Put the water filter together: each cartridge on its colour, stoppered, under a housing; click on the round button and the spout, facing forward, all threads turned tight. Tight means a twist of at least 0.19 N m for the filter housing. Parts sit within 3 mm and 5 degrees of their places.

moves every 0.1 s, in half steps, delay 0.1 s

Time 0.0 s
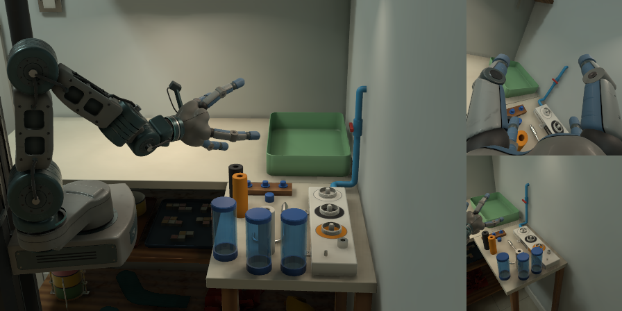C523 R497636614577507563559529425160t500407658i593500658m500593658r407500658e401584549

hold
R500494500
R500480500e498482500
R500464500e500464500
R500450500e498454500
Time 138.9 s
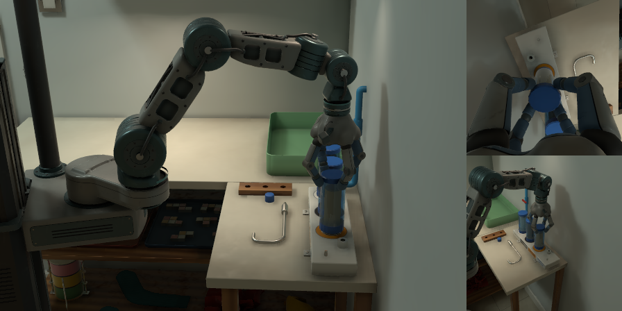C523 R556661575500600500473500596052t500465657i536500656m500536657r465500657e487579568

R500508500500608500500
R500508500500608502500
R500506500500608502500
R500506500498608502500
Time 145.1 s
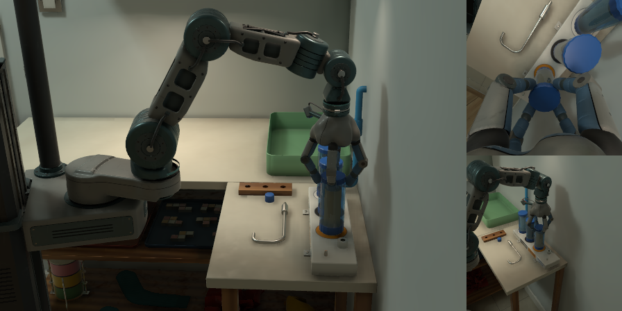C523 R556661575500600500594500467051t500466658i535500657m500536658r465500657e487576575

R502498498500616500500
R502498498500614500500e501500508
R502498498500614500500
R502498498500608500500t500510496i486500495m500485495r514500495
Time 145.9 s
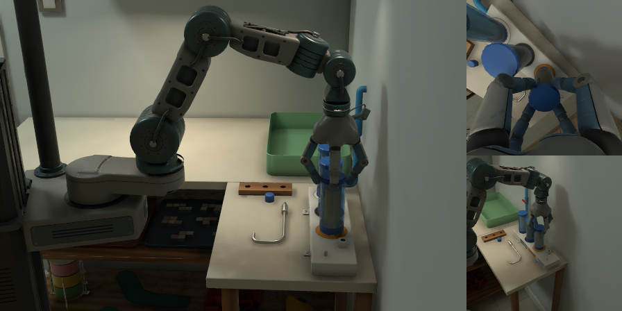C523 R556661575500600500486500401053t500464658i536500658m500537658r464500658e487575580

Rt500491500i508500500m500508500r492500500
Rt500493500i505500500m500505500r495500500
Rt500496500
hold
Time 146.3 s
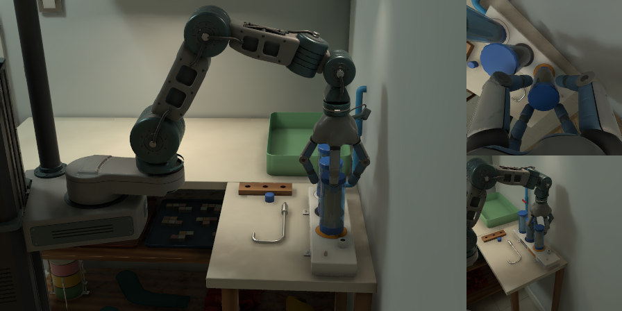C523 R556661575500600500486500401069t500456658i543500658m500544658r457500658e487575580

Rt500501500
R500502502
hold
hold
hold
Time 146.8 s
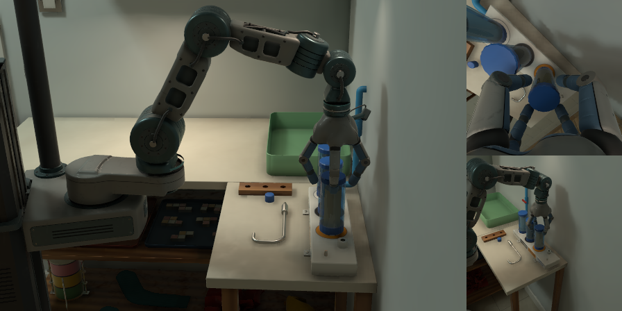C523 R556662575500600500486500401069t500456658i543500658m500544658r456500658e487575580

R500500500500458500500
R500500500500416500500
R500498500500396500500
R500498500500394500500
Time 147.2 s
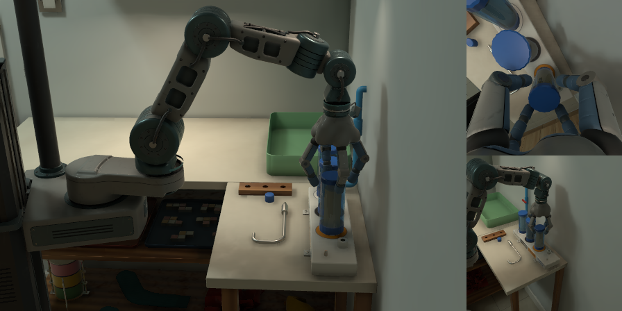C523 R556662575500600500524500403069t500456658i543500658m500544658r456500658e487575579

R500500500500394500500
R500500500500394500500
R500500498500396500500
R500500500500396500500
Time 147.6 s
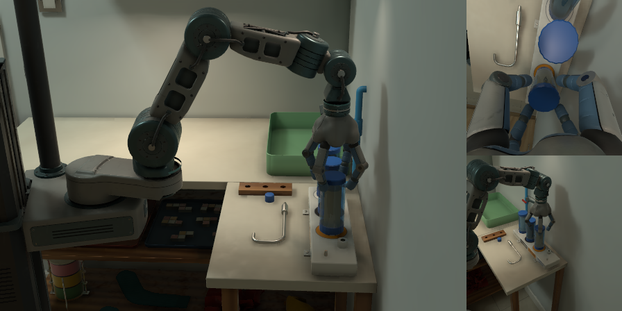C523 R556661576500600500585500447069t500456658i543500658m500544658r456500658e487576577

R500500500500394500500e499504480
R500500500500394500500
R500500498502394500500
R500500502502394500500
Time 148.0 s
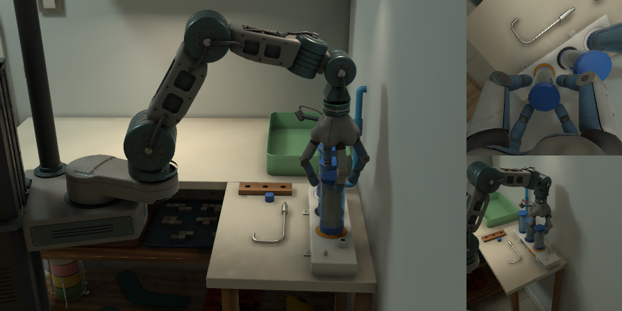C523 R556662575500600500598500520069t500456658i543500658m500544658r456500658e487576573

R500500502500396500500
R500500500500396500500
R500500500500394500500
R500500500500394500500
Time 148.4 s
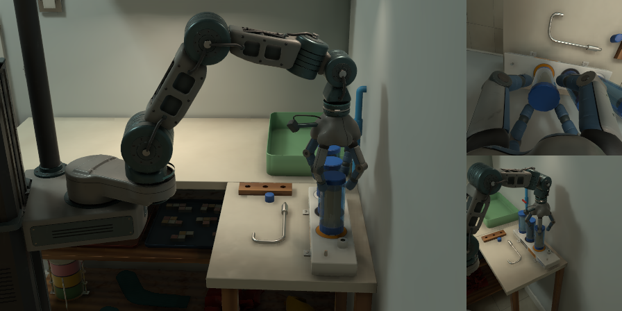C523 R556662576500600500557500582069t500456658i543500658m500544658r456500658e487577571

R500500498500396500500
R500500500500394500500
R498500500500394500500
R498500500500394500500
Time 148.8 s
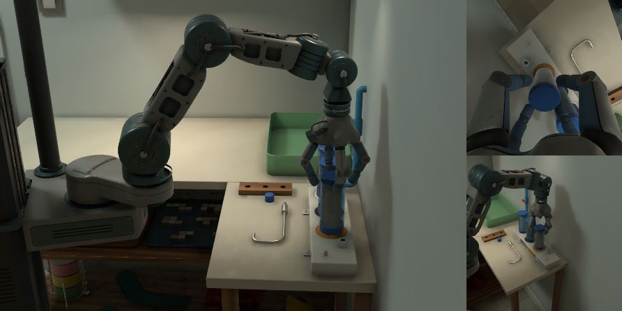C523 R556662575500600500484500599069t500456658i543500658m500544658r456500658e487578570

R500498500500396498500
R502500500500402498500t500507500i494500500m500493500r506500500
R500500500500434500500t500513500i488500500m500487500r512500500
R500500500500476500500i488500500r512500500
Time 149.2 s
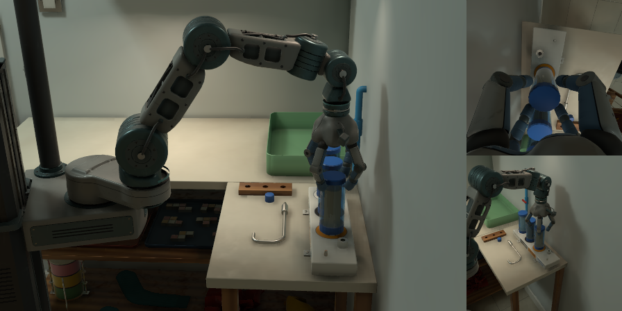C523 R556662575500600500423500564061t500460658i541500658m500541658r459500658e486579569

R500500500500534500500t500503498i494500498m500494498r505500498
R500500500500580500500t500507496i489500495m500489495r510500496
R500500500500602500500t500512495i482500493m500482492r517500493
R500498500500606500500i482500493e500498502
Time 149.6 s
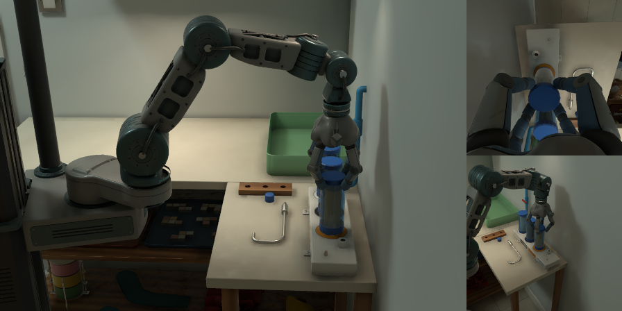C523 R556662575500600500446500584052t500464657i536500657m500536657r464500657e486579569

R500498500500606500500
R500498500500606500500
R500498500500606500500i483500494
R500498500500606500500
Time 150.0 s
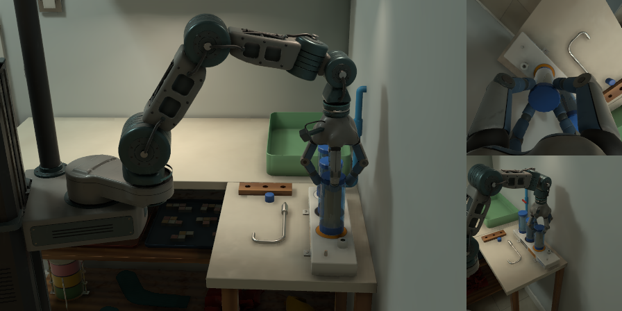C523 R556662575500600500520500598052t500465657i535500657m500535657r465500657e486578570

R500498500500606500500
R500498500500606500500
R500498500500606500500
R500498500500606500500
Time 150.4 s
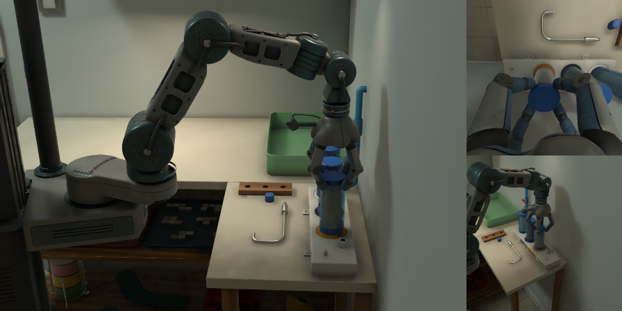C523 R556662575500600500582500557052t500465657i535500657m500535657r465500657e487577572

R500498500500606500500
R500498500500606500500
R500498502500606500500e500500504
R500498500500604500500
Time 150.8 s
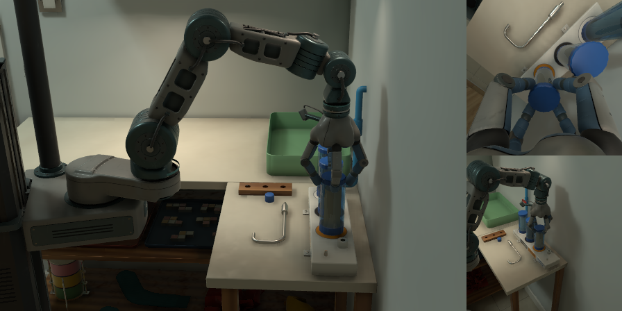C523 R556662575500600500599500484052t500465657i535500657m500535657r465500657e487576575

R500498500500604500500
R500498500500606500500
R500498500500606500500
R500498500500606500500
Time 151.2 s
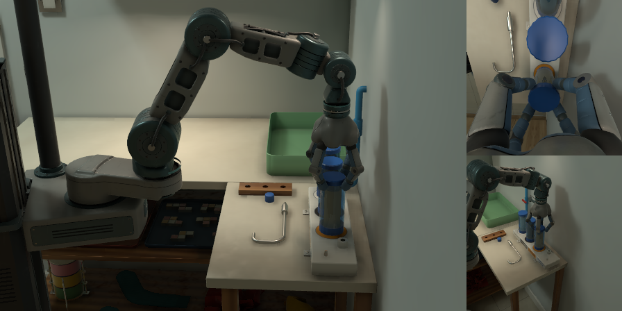C523 R556662575500600500560500420052t500465657i535500657m500535657r465500657e487576576

R500498500500606500500
R500498500500600500500t500508498i487499496m500487496r512499496
R500498500500566500500t500503499i496500499m500496499r504500499
R500498502500530500500t500499500i501500500m500501500r499500500
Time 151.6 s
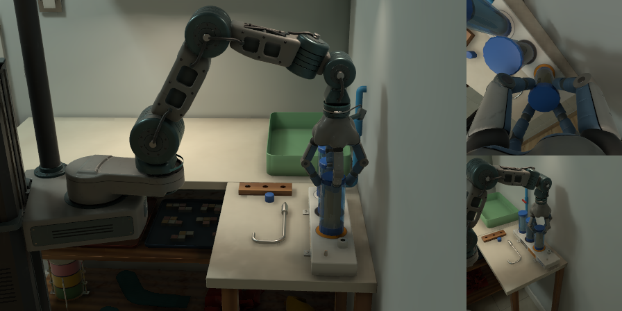C523 R556662575500600500492500400052t500464657i536500657m500535657r464500657e488575579

Rt500497500i503500500m500503500r497500500
Rt500495500i505500500m500505500r495500500
Rt500493500i507500500m500507500r493500500
R500500500500500500500t500495500i505500500m500505500r495500500
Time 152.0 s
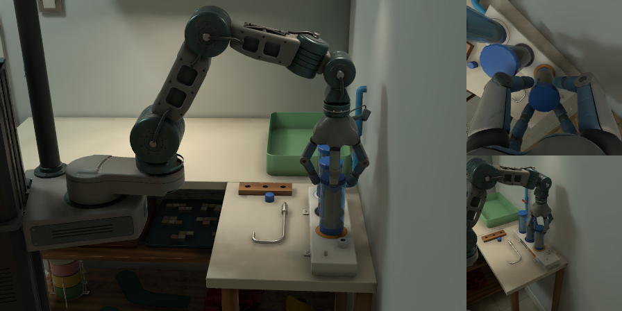C523 R556662576500600500486500401061t500460657i540500657m500540658r460500657e488575580

hold
R500500498500478500500
R498500500500436500500
R498500500500406500500
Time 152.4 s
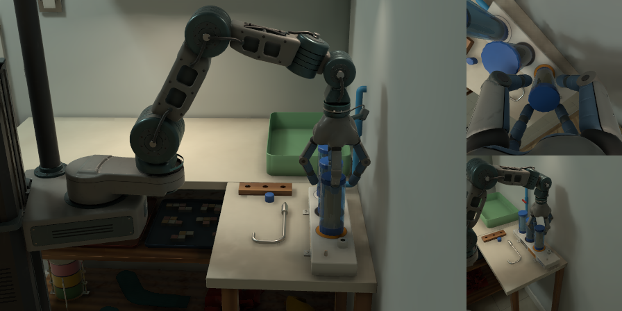C523 R556662576500600500497500400068t500456657i543500657m500544658r456500657e488575580

R500500500500396500500
R502500500500394500500
R500500500500394500500
R500500500500394500500
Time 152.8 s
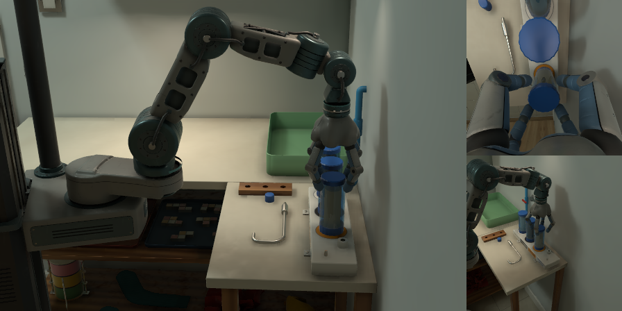C523 R556662576500600500566500425069t500456657i544500657m500544658r456500657e487576577

R500500500500394500500
R500500500500394500500
R500500500500396500500e499504480
R500500500500396500500
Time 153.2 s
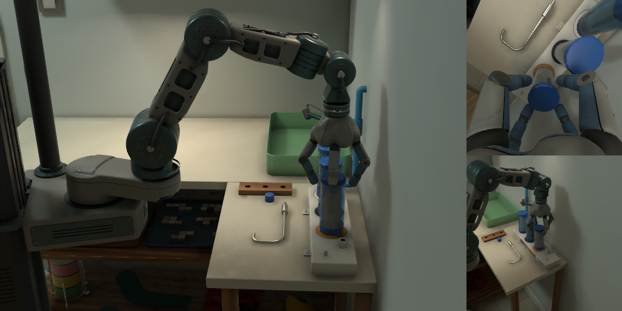C523 R556662576500600500600500492069t500456657i544500657m500544658r456500657e487576575

R500500498500394502500
R500500500500394502500
R500500502500394500500
R500500500500396500500
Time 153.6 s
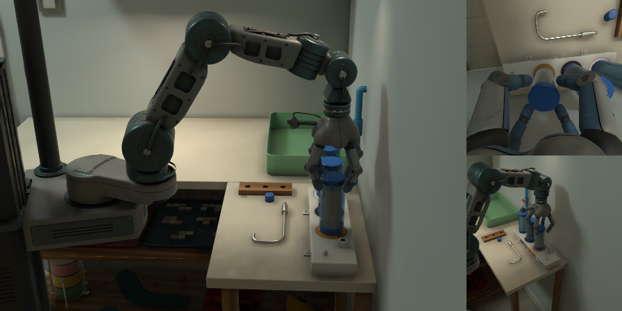C523 R556662576500600500578501563069t500456657i544500657m500544658r456500657e487577572

R500500500500396500500
R500500500500394500500
R500498500500394500500
R498498500500394500500
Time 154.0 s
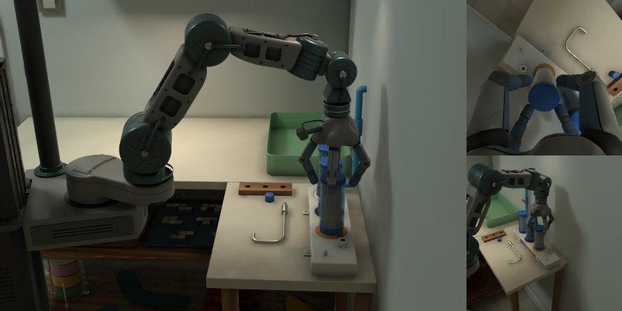C523 R556662575500600500512500599069t500456657i544500657m500544658r456500657e487578571

R500500500500394500500
R500502500500396500500
R500500500500396500500
R500500500500416500500t500511500i488500500m500488500r512500500
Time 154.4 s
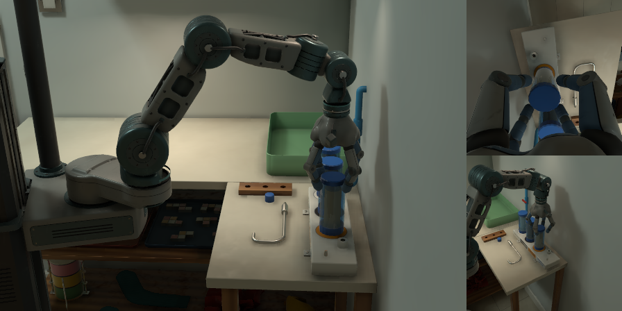C523 R556662575500600500441500580069t500456657i544500657m500544658r456500657e487578569

R500500500500452500500
R500500500500506500500t500511500i489500500m500489500r511500500
R500500500500560500500t500502499i495500498m500495498r504500498
R500500500500594500500t500506497i488500495m500488495r511500495e500500500
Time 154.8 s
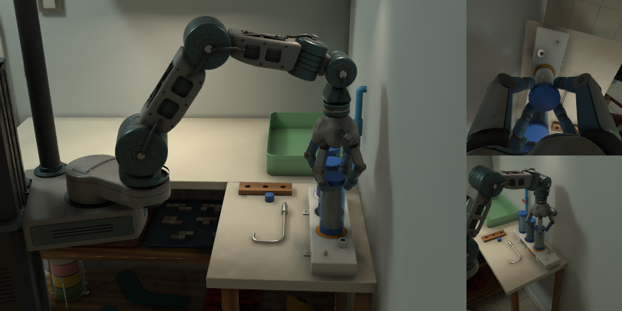C523 R556662575500600500426500567054t500464658i537500659m500537659r464500658e487579569

R500500500500604500500t500511495i481500492m500481492r518500493
R500500500500606500500m500482493r517500494
R500500500500606500500i482500493
R500498500500606500500
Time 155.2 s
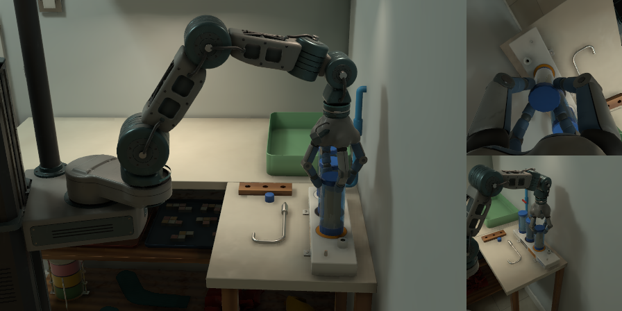C523 R556662575500600500491500600052t500464657i536500657m500536657r464500657e487578569

R500498500500606500500
R500498500500606500500
R500498500500606500500
R500498500500606500500
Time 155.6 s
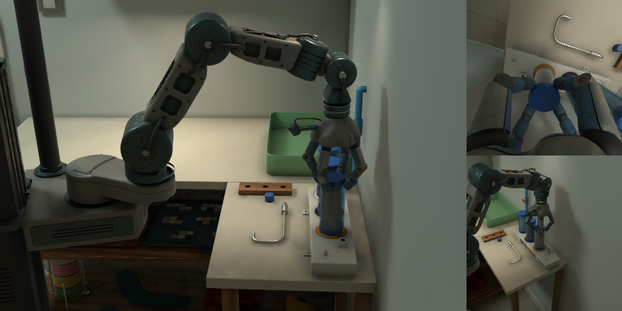C523 R556662575500600500563500578052t500464657i536500657m500536657r464500657e487577571

R500498502500606500500
R500498502500606500500
R500498500500606500500
R500498500500606500500
